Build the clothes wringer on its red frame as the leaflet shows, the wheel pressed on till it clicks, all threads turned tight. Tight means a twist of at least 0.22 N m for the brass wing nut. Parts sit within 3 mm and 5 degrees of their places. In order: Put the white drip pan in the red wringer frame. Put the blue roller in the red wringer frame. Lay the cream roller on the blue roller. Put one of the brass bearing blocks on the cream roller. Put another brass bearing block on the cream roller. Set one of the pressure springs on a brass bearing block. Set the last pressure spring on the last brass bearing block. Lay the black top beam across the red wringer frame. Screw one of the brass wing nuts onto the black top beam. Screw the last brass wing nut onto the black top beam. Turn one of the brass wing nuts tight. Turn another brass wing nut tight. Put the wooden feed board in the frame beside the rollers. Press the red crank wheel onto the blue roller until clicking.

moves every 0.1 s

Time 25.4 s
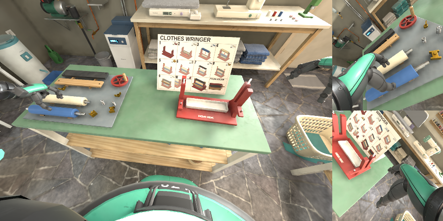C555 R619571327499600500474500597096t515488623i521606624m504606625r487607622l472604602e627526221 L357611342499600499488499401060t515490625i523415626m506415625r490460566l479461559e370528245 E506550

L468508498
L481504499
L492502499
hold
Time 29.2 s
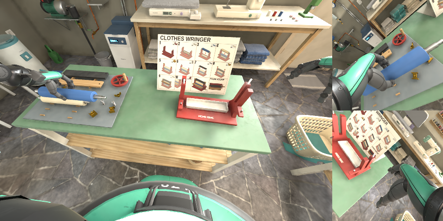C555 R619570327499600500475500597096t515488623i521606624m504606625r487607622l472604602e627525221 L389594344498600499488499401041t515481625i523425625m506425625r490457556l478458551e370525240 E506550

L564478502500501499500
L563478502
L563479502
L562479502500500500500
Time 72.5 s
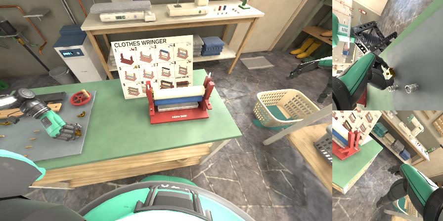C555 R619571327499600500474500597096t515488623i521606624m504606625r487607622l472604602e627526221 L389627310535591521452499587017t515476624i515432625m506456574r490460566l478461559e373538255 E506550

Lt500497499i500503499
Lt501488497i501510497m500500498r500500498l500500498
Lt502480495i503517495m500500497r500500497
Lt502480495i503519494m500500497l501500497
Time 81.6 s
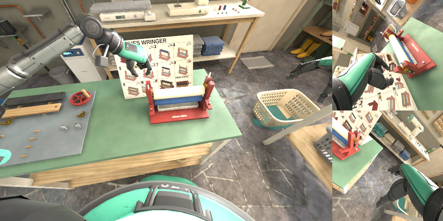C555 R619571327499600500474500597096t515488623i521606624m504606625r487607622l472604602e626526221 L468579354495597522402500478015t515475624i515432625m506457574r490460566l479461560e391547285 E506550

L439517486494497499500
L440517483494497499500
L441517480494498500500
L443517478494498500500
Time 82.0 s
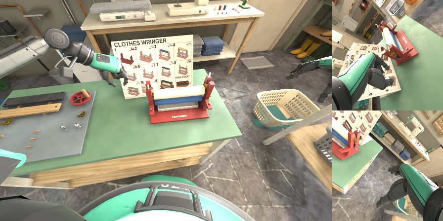C555 R619571327499600500474500597096t515488623i521606624m504606625r487607622l472604602e627526221 L444585346496599514403500475015t515475624i515432625m506457574r490460566l479461560e378542269 E506550

L444517476495498500500
L445518475495498499500
L445519475495498499500
L445520475495498499500
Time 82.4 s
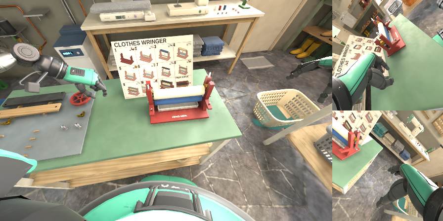C555 R619571327499600500474500597096t515488623i521606624m504606625r487607622l472604602e627526221 L422593336497600508404499472015t515475624i515432625m506457574r490460566l479461560e372531253 E506550

L445522475496498499500
L446523476496498499500
L447527478496498500500
L449530480496499500500
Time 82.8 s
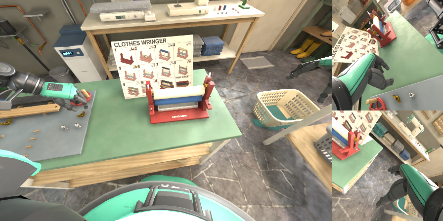C555 R619571327499600500474500597096t515488623i521606624m504606625r487607622l472604602e626526221 L401603326498600503405499470015t515475624i515432625m506457574r490460566l479461560e371521245 E506550

L456533484497499500500
L465533488498499500500
L478529492498500500500
L488522496499500500500
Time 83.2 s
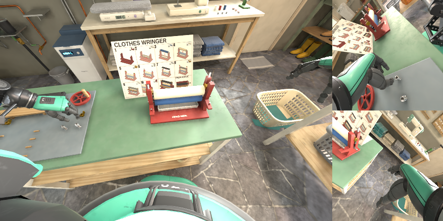C555 R619571327499600500474500597096t515488623i521606624m504606625r487607622l472604602e627526221 L388615321499600499405499469015t515475624i515432625m506457574r490460566l479461560e371524246 E506550

L496512499
L499504500
hold
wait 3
L501499501
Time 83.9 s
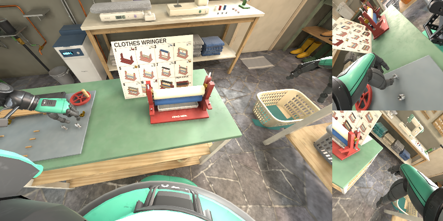C555 R619571327499600500474500597096t515488623i521606624m504606625r487607622l472604602e627526221 L387617321498600500405498469015t515475624i515432625m506457574r490460566l479461560e371525247 E506550

hold
hold
hold
L498508498499499500500
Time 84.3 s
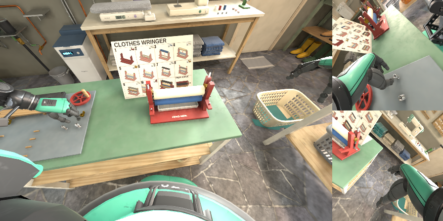C555 R619571327499600500474500597096t515488623i521606624m504606625r487607622l472604602e626526221 L388617321498600500405498469015t515475624i515432625m506457574r490460566l479461560e371525247 E506550

L497516496
L497521496
L498519499t500497500i500502500
L500513500t500494500i500504500
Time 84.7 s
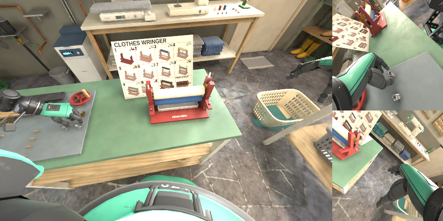C555 R619571327499600500474500597096t515488623i521606624m504606625r487607622l472604602e627526221 L387625320499600498405498468013t515474624i515433625m506457574r490460566l479461560e371528249 E506550

L500506500
Lt500495500i500504500
Lt500496500i500504500
L500500500t500496500i500504500
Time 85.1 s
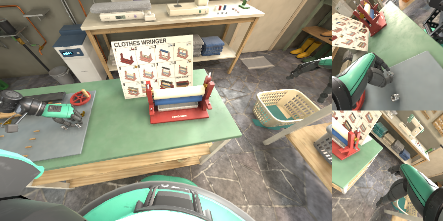C555 R619571327499600500474500597096t515488623i521606624m504606625r487607622l472604602e626526221 L387625320498600499405498468005t515467624i515438625m506457574r490460566l479461560e371529249 E506550

Lt500496500i500504500
Lt500495500i500505500
Lt500497499i500503499
Lt501493498i501506498m500500498r500500498l500500498
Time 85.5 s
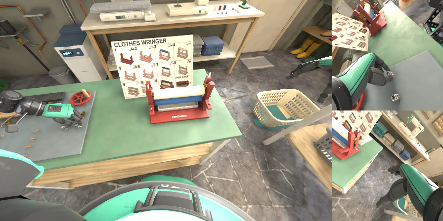C555 R619571327499600500474500597096t515488623i521606624m504606625r487607622l472604602e626526221 L387625320498600499405498468003t515466625i515440626m506457574r490460566l479461560e371529249 E506550

Lt501489496i502510496m500500497r500500497l501500497
Lm500500497
L500493500t501488496i502511496m500500497r500500497l501499497
L501480500t501490497i501509497m500500497r500500497
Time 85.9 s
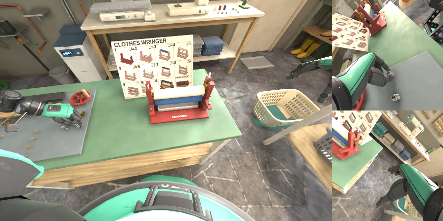C555 R619571327499600500474500597096t515488623i521606624m504606625r487607622l472604602e627526221 L387624320498600499405498468001t514465624i516441625m507456570r490460562l479460556e371529249 E506550

L505465501t501494499i500506499m500500497l500500498
L511454502t502495499i500504499m500500497r500500497l500500498
L523449505500501499500m500500497r500499498
L535451508l500499499e500490490
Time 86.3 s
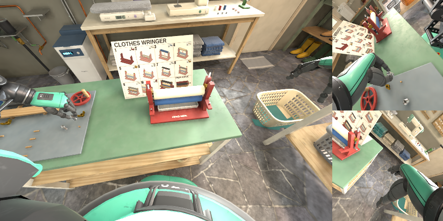C555 R619571327499600500474500597096t515488623i521606624m504606625r487607622l472604602e627526221 L393606322499600499405498469002t515465625i516440625m507456567r490459559l479460554e371521245 E506550

L545457510499502500500t501493498i501506498e500497496
L551462511499502500500t501494498i501505498r500499499
L555468512500502500500i501505499
L557471513500502499500
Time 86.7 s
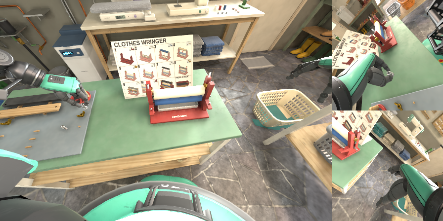C555 R619571327499600500474500597096t515488623i521606624m504606625r487607622l472604602e626526221 L414591327498600499404498471002t515465624i516440625m507456566r490458559l479459554e371521245 E506550

L558474512500502499500t501495499m500500501r499500500
L558476512500502500500
L558478513500502500500
L559479514500502499500
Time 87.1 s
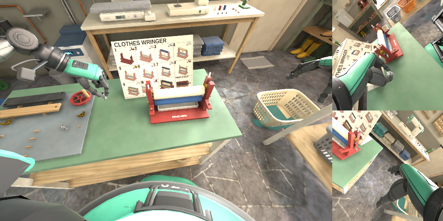C555 R619571327499600500474500597096t515488623i521606624m504606625r487607622l472604602e627526221 L437582332498600498403498474002t515465625i516440626m507456567r490458559l479459554e372532255 E506550

L561481514500502499500
L562482514501502499500e524530547
L562483514501502500500e530523549
L562483514501503500500t501494498i500506498
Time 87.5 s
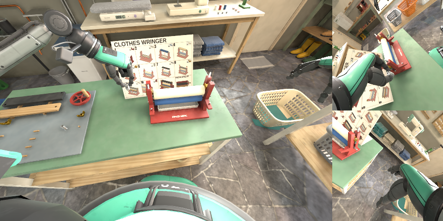C555 R619571327499600500475500597096t515488623i521606624m504606625r487607622l472604602e627526221 L462575338499600499403499477002t515465625i516440626m507456567r490458559l478459554e382544274 E506550

L563484513500503499500t501493498i500507498m500499499
L563486513500503499500t501492497i501508497m500499498r500499499l500500499
L562486514t501491497i501509497r500499498l500499498
L562486514501502500500t502490497i502510497m500500498
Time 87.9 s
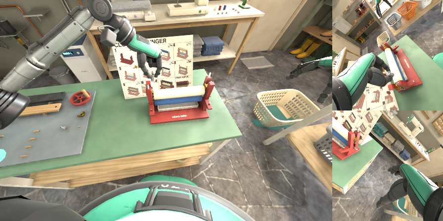C555 R619571327499600500475500597096t515488623i521606624m504606625r487607622l472604602e626526221 L487569344499600498402499480002t515465624i516440625m507455565r490458558l478459552e399549293 E506550

L563487514501503500500t502488497i502511497m500500498r500499498
L563489514501503500500l500500499e553490531
L563490514501502499500
L563491515501502499500i501511496
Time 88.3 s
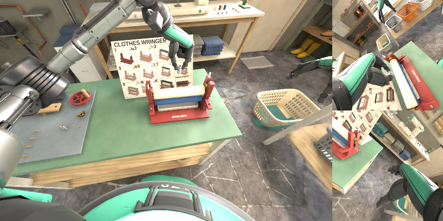C555 R619571327499600500474500597096t515488623i521606624m504606625r487607622l472604602e626526221 L513565349499600499401499484001t515464624i516440626m507455563r490457556l478459551e421546305 E506550

L564494515
L564498515501502499500
L560504514
L554511512501501499500
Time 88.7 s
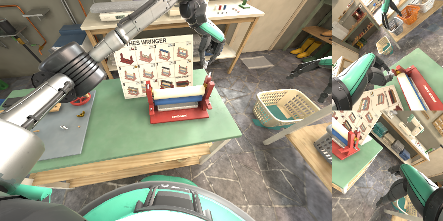C555 R619571327499600500475500597096t515488623i521606624m504606625r487607622l472604602e626526221 L538565355499600499401499487001t515465625i516440625m507455563r490457556l478459551e446541310 E506550

L540520510501501499500
L524530507
L510533504
L502530502e500511499
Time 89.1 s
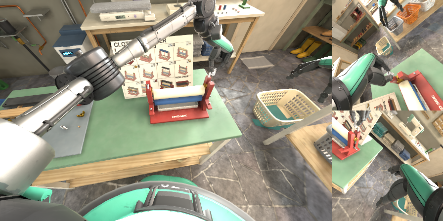C555 R619571327499600500474500597096t515488623i521606624m504606625r487607622l472604602e626526221 L547576357499600499401499488001t515465625i516440625m507455563r490457556l478459551e458542308 E506550

L499519502t501491497i501509497m500500499
L498510501t501494498i501506498
L499503500500500500500t501495499i501505499m500500501r500501501l501500501
L500500500m500500503r500501502l501501502
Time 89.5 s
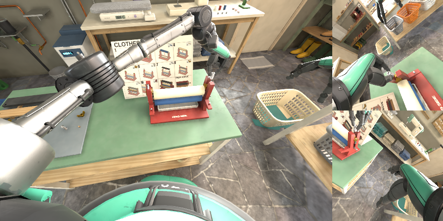C555 R619571327499600500474500597096t515488623i521606624m504606625r487607622l472604602e626526221 L547580357499600499401499488002t515465625i516440626m507455563r490458557l478459552e457544308 E506550

L500499500
Lt501495498r500500502
hold
hold
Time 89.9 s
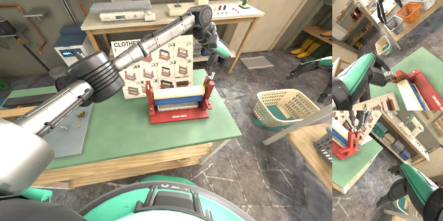C555 R619571327499600500474500597096t515488623i521606624m504606625r487607622l472604602e626526221 L547580357499600499401499488002t515465624i516440626m507455566r490458559l478460553e457544308 E506550

L499499499m499501501l500500501
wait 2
L500500500
hold
L500500500
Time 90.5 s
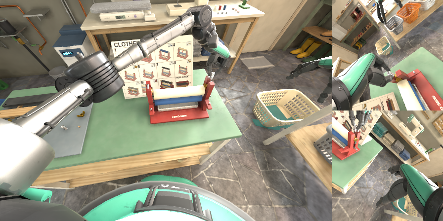C555 R619571327499600500474500597096t515488623i521606624m504606625r487607622l472604602e626526221 L547580357499600499401499488002t515465624i516440626m506456566r490458559l478460554e457544308 E506550

L500503501
L500507502499500499500
L500511502
L500513501
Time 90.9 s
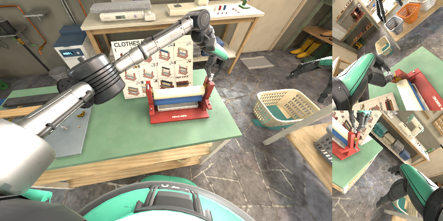C555 R619571327499600500474500597096t515488623i521606624m504606625r487607622l472604602e626526221 L547583358500600498401500488002t515465624i516440626m506456566r490458559l478460554e457545308 E506550

L500514500
L500514499
L499513499
L499512500
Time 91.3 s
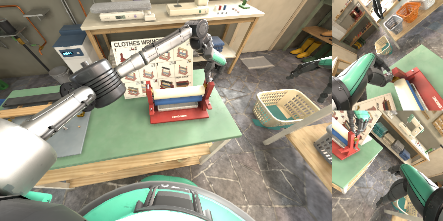C555 R619571327499600500474500597096t515488623i521606624m504606625r487607622l472604602e626526221 L547589358500600498401500488002t515465624i516440626m506456566r490458559l478460554e457548307 E506550

L500507500
hold
hold
hold
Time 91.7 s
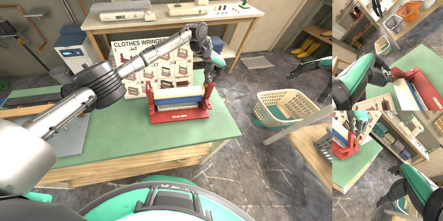C555 R619571327499600500474500597096t515488623i521606624m504606625r487607622l472604602e626526221 L547590358500600498401500488002t515465624i516440626m506456566r490458559l478460554e457549307 E506550

Lt500498499i500503499
L499499500t501500500i500501500
Lt500501500i500499500
L500499500t500501500i500498500
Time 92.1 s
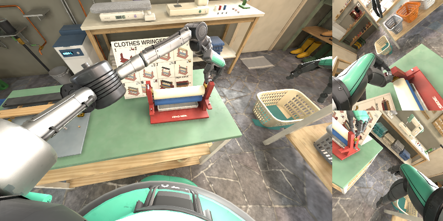C555 R619571327499600500474500597096t515488623i521606624m504606625r487607622l472604602e626526221 L547590358500600498401500488004t515467624i516439626m506456567r490458559l478460554e457549307 E506550

Lt500502500i500497500
L500499500t500503500i500497500
Lt500506500i499494500m500500502r500500502l500500502
Lr500501504
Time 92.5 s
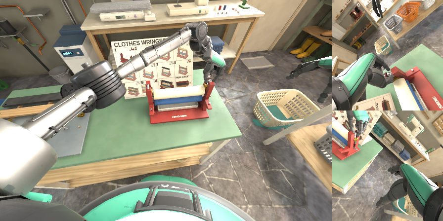C555 R619571327499600500474500597096t515488623i521606624m504606625r487607622l472604602e626526221 L547590358500600498401500488011t515471624i516434626m506456568r490458560l478460555e457549307 E506550

Lm500500502r500501504
Lm500500502r500502503l500500502
L500494500m500500502r500501503
L500485500m500500502r500500502
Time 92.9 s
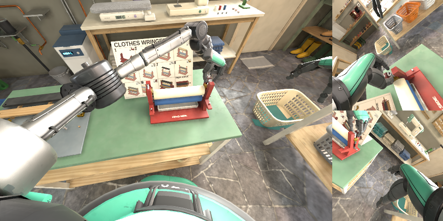C555 R619571327499600500474500597096t515488623i521606624m504606625r487607622l472604602e626526221 L547588358500600498401500488014t515473624i515432626m506456570r490460565l478460557e457548307 E506550

L500475500m500500502r500500502l501500501
L500469499m500500502l501500501
L500470499m500500502
L500476500m500500502l500501501
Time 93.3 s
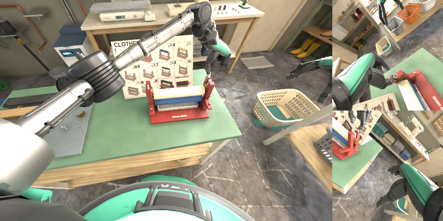C555 R619571327499600500474500597096t515488623i521606624m504606625r487607622l472604602e626526221 L547577358500600498401500488014t515473624i515432626m506457572r490460566l479460558e458544308 E506550

L500486500m500500502
L500493500m500500502
Ll501500501
hold
hold
